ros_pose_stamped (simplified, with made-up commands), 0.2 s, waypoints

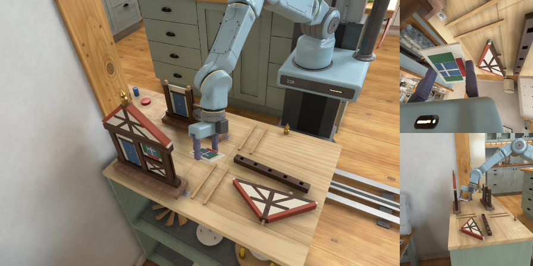R 749 -98 139, 37 15 -92, -91 27 -32, 58. Base. Camera 1226 212 716, -60 -44 -67, -52 85 -9
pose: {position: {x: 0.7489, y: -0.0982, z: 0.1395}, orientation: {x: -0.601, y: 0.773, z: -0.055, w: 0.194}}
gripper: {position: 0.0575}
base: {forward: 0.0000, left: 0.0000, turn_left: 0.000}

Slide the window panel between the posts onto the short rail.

pose: {position: {x: 0.7371, y: -0.1040, z: 0.1691}, orientation: {x: -0.555, y: 0.790, z: -0.081, w: 0.249}}
gripper: {position: 0.0485}
